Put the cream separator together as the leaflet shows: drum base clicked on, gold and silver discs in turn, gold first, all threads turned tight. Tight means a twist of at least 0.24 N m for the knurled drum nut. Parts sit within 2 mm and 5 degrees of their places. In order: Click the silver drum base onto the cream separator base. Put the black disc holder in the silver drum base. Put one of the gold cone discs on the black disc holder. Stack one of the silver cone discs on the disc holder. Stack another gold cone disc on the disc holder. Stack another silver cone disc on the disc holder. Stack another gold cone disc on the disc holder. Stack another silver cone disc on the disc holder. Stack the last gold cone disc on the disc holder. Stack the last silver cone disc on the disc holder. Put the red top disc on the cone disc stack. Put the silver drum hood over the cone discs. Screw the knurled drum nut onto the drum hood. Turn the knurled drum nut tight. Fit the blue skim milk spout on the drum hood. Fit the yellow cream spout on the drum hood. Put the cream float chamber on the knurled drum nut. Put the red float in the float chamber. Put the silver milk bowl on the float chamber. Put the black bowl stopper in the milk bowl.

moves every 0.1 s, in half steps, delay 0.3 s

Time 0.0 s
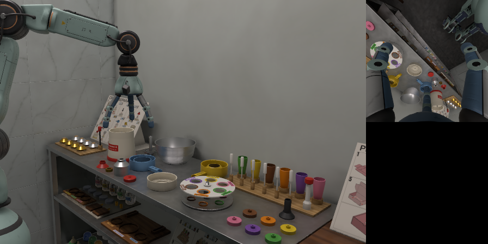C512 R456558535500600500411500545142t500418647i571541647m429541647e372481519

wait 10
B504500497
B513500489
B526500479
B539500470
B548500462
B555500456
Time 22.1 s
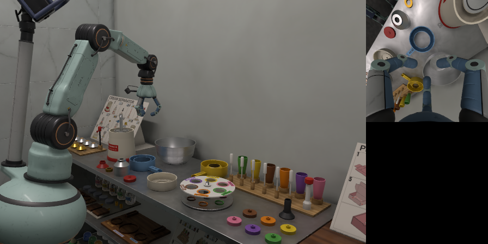C512 R455578664497600499552502585042t500471632i525514632m475515632e415490593

B500488500
B500482501
B500477501
B500473500
B500470500
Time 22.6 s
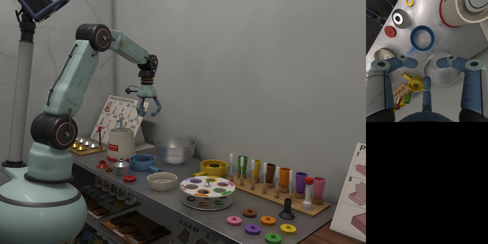C512 R458578661497600499552502585042t500471632i525514632m475515632e418490589

B500467501
B500466501
B500465500
B501466500
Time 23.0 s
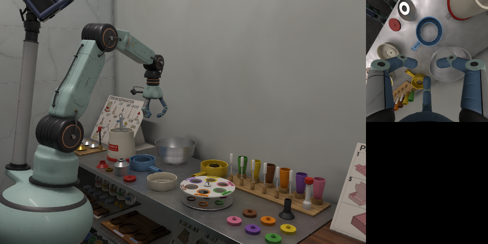C512 R466578652497600499552502586042t500471632i525514632m475515632e427490580

B501468501
R500500502 B500471501
B500475500
B500479500
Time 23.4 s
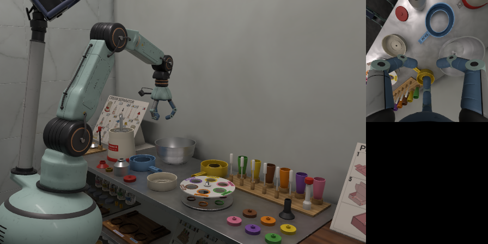C512 R477578641497600499552502586042t500471632i525514632m475515632e437490569

B500484500
B500490500
B500495500
hold
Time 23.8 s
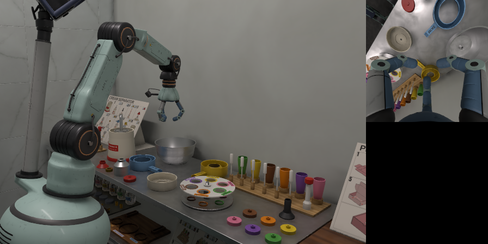C512 R484578634497600499551502586042t500471632i525514632m475515632e444490562

hold
hold
hold
hold
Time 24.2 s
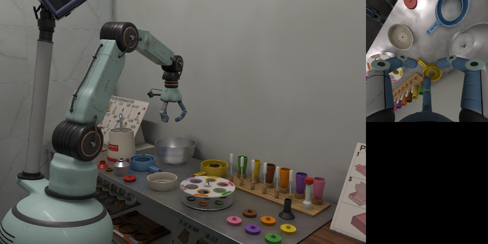C512 R485578632497600499552502586042t500471632i525514632m475515632e445490561

R512504490
R526512476
R548520456500502500500
R566526440
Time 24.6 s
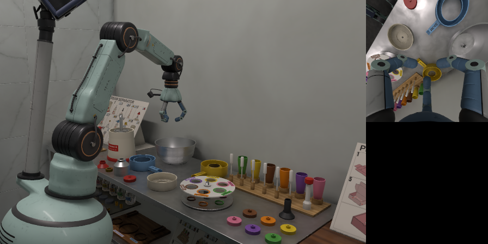C512 R486578632497600499551502586042t500471632i525514632m475515632e445490561

R574530432500502498500
R576530430
R574530430500502498500
R576532430
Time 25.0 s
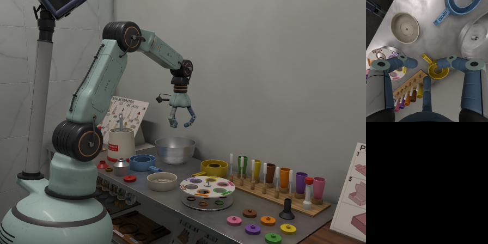C512 R499583620497600500553502585042t500471632i525514632m475515632e449490558

R576532430498502498500
R576532430
R576532430500502498500
R576532430
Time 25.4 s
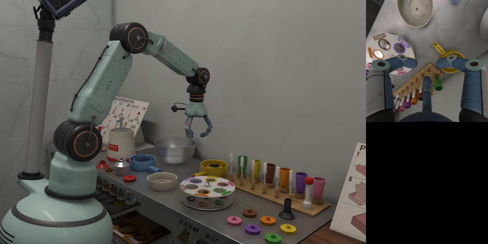C512 R516590604497600500554502584042t500471632i525514632m475515632e456492555

R576530430498502498500
R576530430
R574532432500502498500
R576532430500504498500
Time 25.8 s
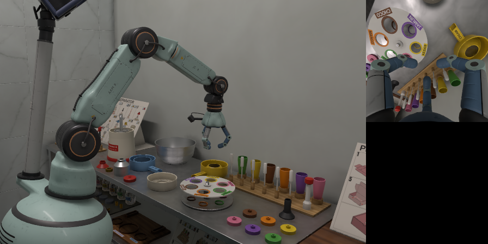C512 R533598589498600500555501584042t500471632i525514632m475515632e465497553

R576530430
R576532432
R576532430500502496500
R576532430
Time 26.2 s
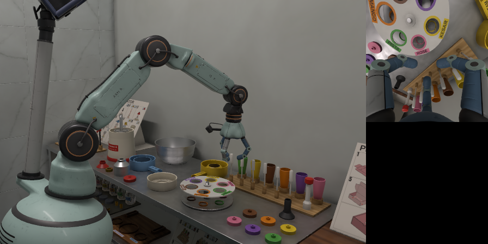C512 R550604573498600500556501583042t500471632i525514632m475515632e477505549

R576532430500502498500
R576532430
R578532430500502498500
R576532432
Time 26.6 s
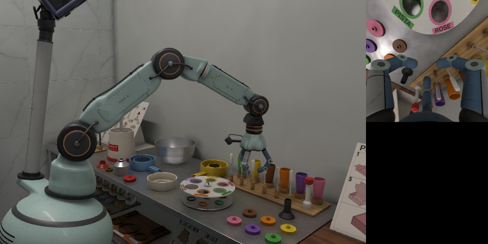C512 R567611558498600500557501582042t500471632i525514632m475515632e489516543

R568530438498502496500
R560526446
R544518460500502498500
R528512474
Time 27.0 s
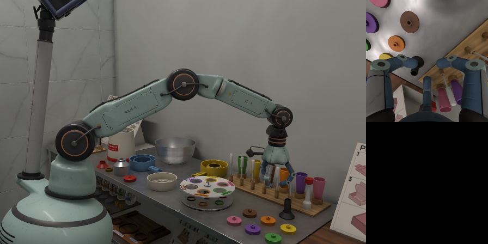C512 R582618544499600500558500581042t500471632i525514632m475515632e499528538

R514504488
R506502496
hold
hold
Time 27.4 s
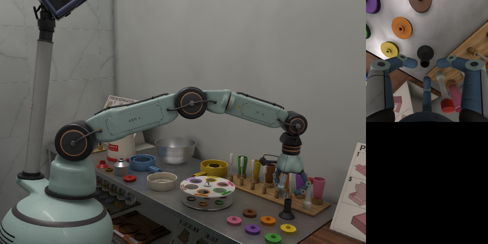C512 R591621536500600500559500581042t500471632i525514632m475515632e506543532

hold
R502500500
hold
R500500500
hold
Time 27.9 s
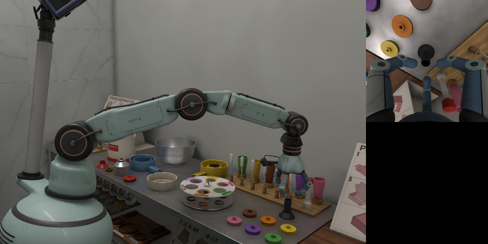C512 R591621536500600500559500581042t500471632i525514632m475515632e506543532

hold
R498510498
R498522496
R498532496
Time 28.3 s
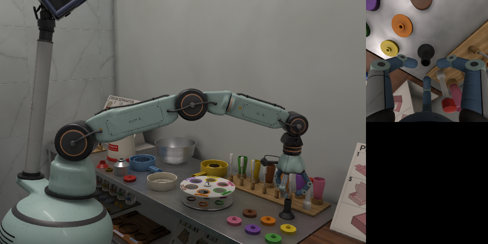C512 R591621536500600500559500581042t500471632i525514632m475515632e506543532

R498538496
R500532498
R500520500
R500510500
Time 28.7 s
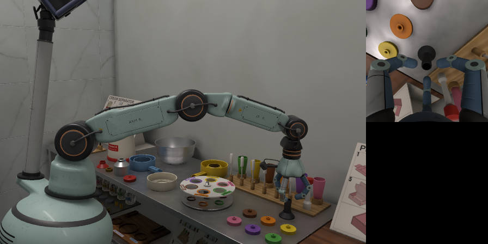C512 R591626536500600500559500581042t500471632i525514632m475515632e506544532

hold
hold
Rt500507500i495497500m505497500
Rt500513500i490494500m510494500
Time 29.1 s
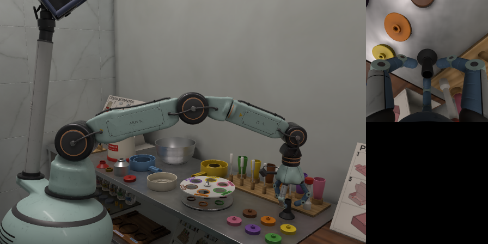C512 R591631535500600500559500581042t500471632i525514632m475515632e507546532

Ri490494500m510494500
Rt500509500i490494500m510494500
Rt500506500i496498500m504497500
Rt500496499i498499498m502499498
